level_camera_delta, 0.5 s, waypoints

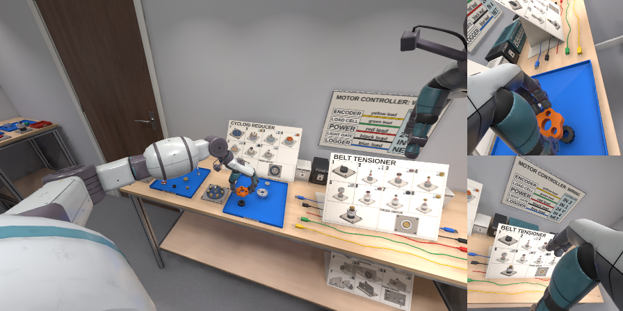R 401 181 365, 0 100 0, 66 0 75, 119, tips 21 -13 152, 30 130 154, 6 130 155. L 44 572 631, 0 100 0, -99 0 -12, 51, tips 21 -19 153, 33 -90 155, 9 -91 154. Camera 664, 0 53 85, 100 0 0

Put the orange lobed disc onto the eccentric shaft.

R500500500 L398501548501447500485t501491499i500505499m500504499
